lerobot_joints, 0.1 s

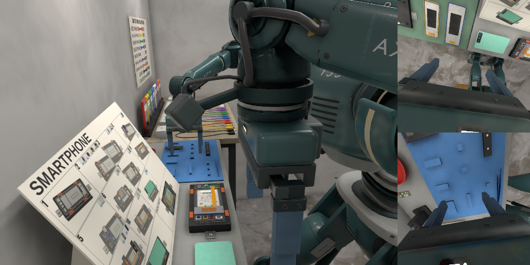R joints 105 57 -113 113 -86 77 -36, 418 -253 885, 0 0 -100, -100 0 0, 82. L joints 140 79 -112 129 114 -105 51, 301 315 1051, 0 0 -100, 0 -100 0, 110. Torso joints 343. Base. Camera 368 562 1248, 1 -94 -35, -100 1 -5
{"right_j1.pos": 105.0, "right_j2.pos": 57.0, "right_j3.pos": -113.1, "right_j4.pos": 113.2, "right_j5.pos": -86.5, "right_j6.pos": 77.1, "right_j7.pos": -36.1, "right_grip.pos": 74, "left_j1.pos": 139.8, "left_j2.pos": 78.6, "left_j3.pos": -112.1, "left_j4.pos": 128.7, "left_j5.pos": 114.5, "left_j6.pos": -104.9, "left_j7.pos": 51.5, "left_grip.pos": 100, "t1.pos": 343.2, "forward.pos": 0.0, "left.pos": 0.0, "turn_left.pos": 0.0}

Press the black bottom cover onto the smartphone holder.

{"right_j1.pos": 105.0, "right_j2.pos": 61.5, "right_j3.pos": -113.3, "right_j4.pos": 107.3, "right_j5.pos": -86.0, "right_j6.pos": 78.2, "right_j7.pos": -46.3, "right_grip.pos": 74, "left_j1.pos": 139.7, "left_j2.pos": 78.6, "left_j3.pos": -112.1, "left_j4.pos": 128.7, "left_j5.pos": 114.4, "left_j6.pos": -104.8, "left_j7.pos": 51.5, "left_grip.pos": 100, "t1.pos": 343.5, "forward.pos": 0.0, "left.pos": 0.0, "turn_left.pos": 0.0}
